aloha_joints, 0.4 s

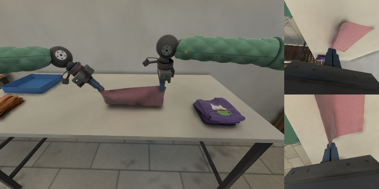R joints 110 45 -94 120 -82 89 -12, 657 -122 159, 15 -1 -99, 99 -5 15, 2. L joints 124 61 -117 119 127 -52 129, 674 192 159, 9 -62 -78, 99 -5 15, 2. Torso joints 462. Base. Camera 150 -2 443, 85 -3 -53, -4 -100 0
[2.158, 1.066, -2.042, 2.077, 2.221, -0.906, 2.253, 0.02, 1.916, 0.778, -1.645, 2.102, -1.426, 1.559, -0.201, 0.02, 0.462, 0.000, 0.000, 0.000]

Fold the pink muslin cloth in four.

[2.151, 1.078, -2.047, 2.098, 2.209, -0.899, 2.262, 0.00, 1.906, 0.783, -1.648, 2.123, -1.430, 1.555, -0.186, 0.00, 0.462, 0.000, 0.000, 0.000]
